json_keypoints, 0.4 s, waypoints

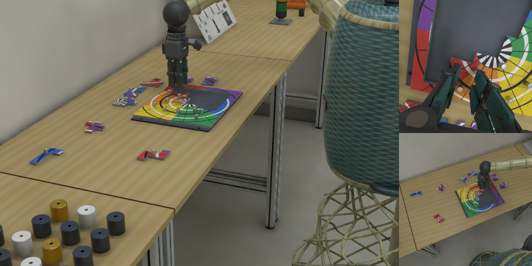R 636 -381 70, -1 2 -100, 35 94 1, 27. Base. Camera 485 1478 747, 4 -90 -43, -100 -4 -1
{"arm": {"points": [636.9, -383.1, 190.4, 627.9, -403.2, 70.1, 644.3, -359.1, 70.7]}, "base": [0.0, 0.0, 0.000]}

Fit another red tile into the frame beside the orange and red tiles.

{"arm": {"points": [720.2, -518.5, 188.1, 711.7, -539.1, 67.8, 729.1, -495.4, 68.3]}, "base": [-0.1, 0.0, 0.000]}
